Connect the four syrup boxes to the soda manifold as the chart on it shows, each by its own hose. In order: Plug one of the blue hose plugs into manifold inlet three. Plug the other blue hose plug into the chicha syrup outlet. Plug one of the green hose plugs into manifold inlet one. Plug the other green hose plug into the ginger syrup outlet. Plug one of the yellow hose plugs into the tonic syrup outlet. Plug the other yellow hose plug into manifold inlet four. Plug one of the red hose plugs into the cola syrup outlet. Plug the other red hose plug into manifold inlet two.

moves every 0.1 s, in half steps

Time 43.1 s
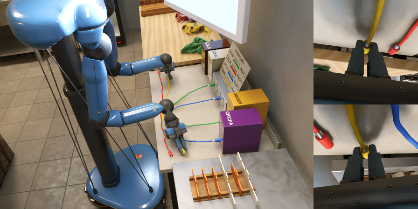C540 R506760466527579445590500544014e412708481 L492760645500578563400500500012e415710591

R574450535500470500500 L581450489500538500500
R579452542500462500500 L585452487500548500500
R574460545500460500500 L581460485500552500500
R568466548500460500500 L577466486500552500500
R565472551500458498500 L571474487500552500500
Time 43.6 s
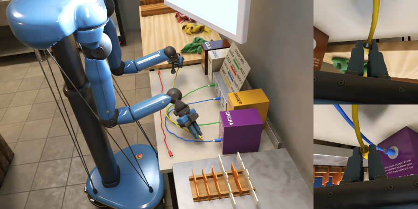C540 R528748479545579458567501574014e424710483 L516748641528578556411499546012e421710593

R561478553500458498500 L567480486500552498500
R555484556500458500500 L562484482500552498500
R552488559502460500500 L558486481500552500500
R550492561502460500500 L555490479500552500500
R547496566500458500500 L552494480500552500500
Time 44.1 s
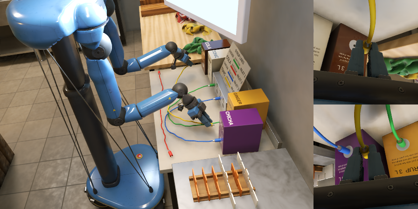C540 R543744495558579479534500594014e432710485 L533745636551578536443500582012e426710594

R544498574500458500500 L549500476500554500500
R541502581500460500500 L548504472500552500500
R538508587500460500500 L548508468500552500500
R535512594502462500500 L543512465500548500500
R526514587502472500500 L533514467498536500500
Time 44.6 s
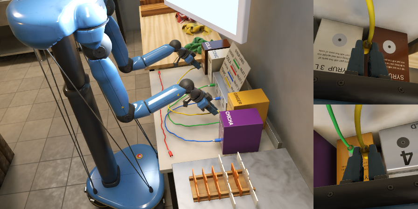C540 R553746516561579499500501600014e442710489 L545746629562578511483499599013e433710597

R515514573500482500500 L522514472498524500500
R508510549500490500500 L511510482500512500500
R502504528 L506506489
R500502512
hold
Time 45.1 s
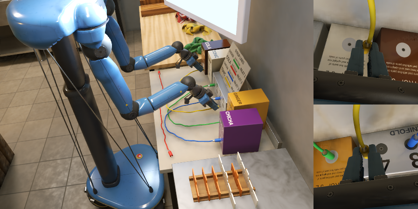C540 R556749528561579505491501600014e447709492 L548749624563578504494500600013e436709597

R500500500
hold
R500502502 L499500496
R502508512 L503506483500498500500
R506516523 L508514472
R509518531502498500500 L511518468500496500500
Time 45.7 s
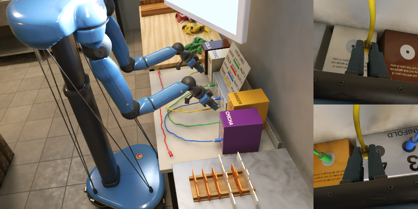C540 R556750530561579505492501600014e448709493 L549750622562578504493500600012e436709597

R509518531 L512518470
R510514525 L513512478
R510508515 L512506488
R511502506 L513502494
R510500502 L510500498
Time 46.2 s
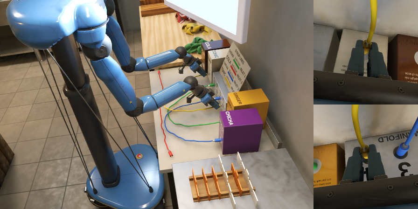C540 R559754536561579506491500600014e452708496 L553754616562578505492500600012e438709596

R510500500 L510500500
R510500500 L512498502
R512498500 L514498502
R516498502 L516498502
R523498503500500498500 L523498503
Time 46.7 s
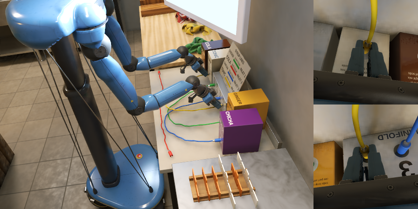C540 R561754536561579506491500600014e455707497 L555754616562579505492500600012e441708597

R527496502 L529496502501500496500
R531494503501500494500 L533494503501500494500
R537492504 L539492504
R541492504 L543492503501500492500
R543490505 L547490505
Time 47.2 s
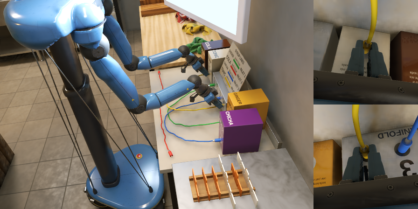C540 R563754537560580506491500600014e458706498 L556753616560580505492500600012e443708597

L547490505
R543490503
hold
R543490503
L545492503
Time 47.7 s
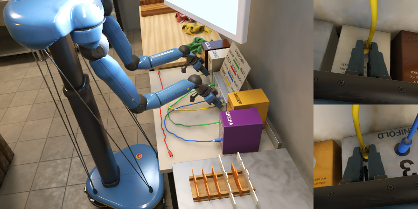C540 R563754537559580505491500600014e458706498 L556753616560580505492500600012e445707597

L551492504
L557492505502500488500
hold
hold
hold
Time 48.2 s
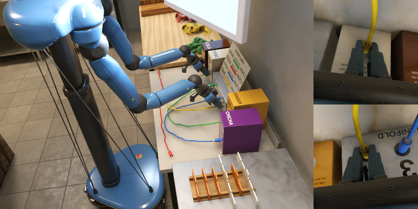C540 R563754537559580505491500600014e459705498 L557754616560580505492500600013e445707598

hold
R531494503 L537494502502500488500
R518496501501500492500 L523496503500500490500
R506498499501500494500 L506498499501500494500
R496500499501500496500 L496500499
